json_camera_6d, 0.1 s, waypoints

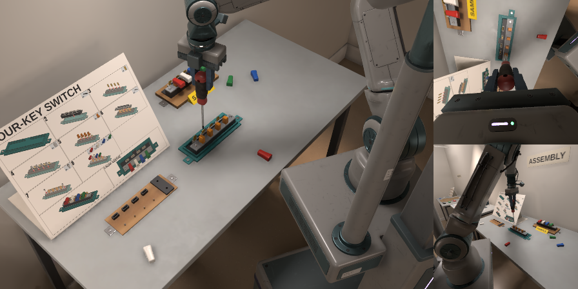R -36 -159 1253, -1 67 75, 88 35 -31, 31. Base. Camera 1076, 1 -67 -75
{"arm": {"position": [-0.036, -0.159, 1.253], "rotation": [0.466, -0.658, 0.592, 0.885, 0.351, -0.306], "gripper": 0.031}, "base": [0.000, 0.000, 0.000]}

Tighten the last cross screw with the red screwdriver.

{"arm": {"position": [-0.009, -0.184, 1.273], "rotation": [-0.270, -0.718, 0.641, 0.963, -0.197, 0.185], "gripper": 0.022}, "base": [0.000, 0.000, 0.000]}
